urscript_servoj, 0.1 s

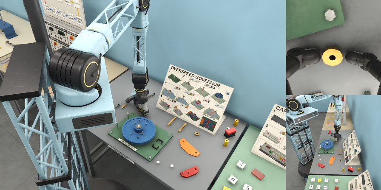R joints -53 74 -2 110 -20 -5 -37, 375 389 4, 1 0 -100, -33 94 0, 40, tips 0 -33 158, 30 121 160, 0 30 160, -30 122 159. Torso joints 811. Base. Camera 132 -741 1151, 17 73 -66, 97 -22 0
servoj([-0.9297, 1.2989, -0.0371, 1.9215, -0.3481, -0.0873, -0.6433])
rq_move(189)
set_thumb([0.000, -0.033, 0.158])
set_index([0.030, 0.121, 0.160])
set_middle([0.000, 0.030, 0.160])
set_ring([-0.030, 0.122, 0.159])
set_torso([0.811])
set_base([0.000, 0.000, 0.0000])

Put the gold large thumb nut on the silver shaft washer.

servoj([-0.9312, 1.2999, -0.0379, 1.9206, -0.3474, -0.0867, -0.6429])
rq_move(202)
set_thumb([0.000, -0.028, 0.158])
set_index([0.030, 0.125, 0.156])
set_middle([0.000, 0.026, 0.160])
set_ring([-0.030, 0.125, 0.156])
set_base([0.000, 0.000, 0.0003])
